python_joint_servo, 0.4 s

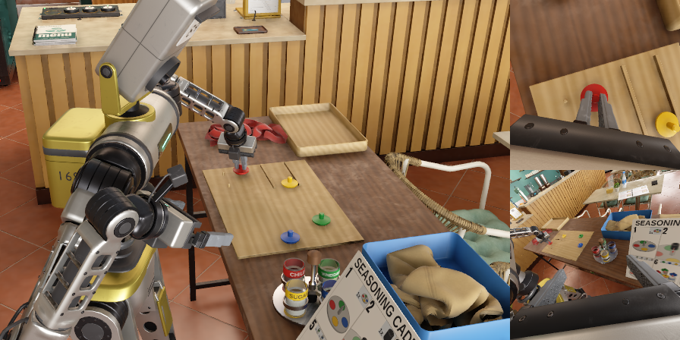R joints -20 48 75 142 -51 92 -10, 235 -266 370, 47 74 -48, 80 -59 -11, 110. L joints 94 117 -126 112 46 -60 -85, 195 603 46, 6 42 -91, 99 -16 0, 13. Torso joints 484. Base. Camera 416 -1182 949, -9 89 -46, 99 11 2
right.servo_j([-0.350, 0.845, 1.306, 2.484, -0.888, 1.607, -0.169])
right.gripper.move(0.110)
left.servo_j([1.641, 2.037, -2.191, 1.953, 0.811, -1.054, -1.490])
left.gripper.move(0.013)
torso.move(0.484)
base.move(0.000, 0.000, 0.000)

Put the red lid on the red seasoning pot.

right.servo_j([-0.349, 0.848, 1.307, 2.483, -0.886, 1.606, -0.167])
left.servo_j([1.656, 1.924, -2.040, 1.983, 0.920, -1.192, -1.583])
left.gripper.move(0.000)
